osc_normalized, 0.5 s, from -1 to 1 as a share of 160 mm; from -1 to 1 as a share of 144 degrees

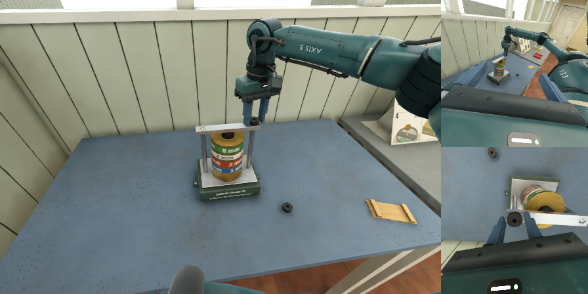R 566 -171 254, 0 0 -100, -30 95 0, 39. L 239 271 491, 50 -85 -16, -86 -50 -3, 110. Base. Head -8 40. Camera 113 -12 547, 76 -11 -64, -14 -99 0

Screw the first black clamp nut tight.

[0.002, 0.004, 0.002, 0.000, -0.001, 0.027, 0.73, 0.000, 0.000, 0.000, 0.000, 0.000, 0.000, -1.00, 0.000, 0.000, 0.000, 0.000, 0.000]
